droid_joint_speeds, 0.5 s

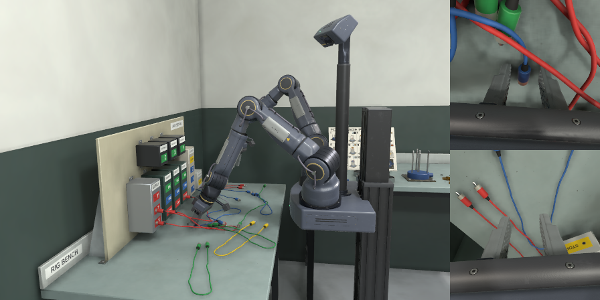R joints 6 23 -12 101 -25 41 24, 482 -365 162, 19 -9 -98, 42 91 0, 34. L joints -25 60 -33 102 -59 -11 59, 573 148 16, 49 -9 -86, 18 98 0, 34. Torso joints 517. Base. Camera 142 1599 574, 19 -97 -16, -98 -19 -2

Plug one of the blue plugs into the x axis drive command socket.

[0.00, 0.00, 0.00, 0.00, 0.00, 0.00, 0.00, 0.69, 0.01, -0.01, 0.01, 0.00, -0.01, 0.02, 0.01, 1.00, 0.000, 0.000, 0.000, 0.000]
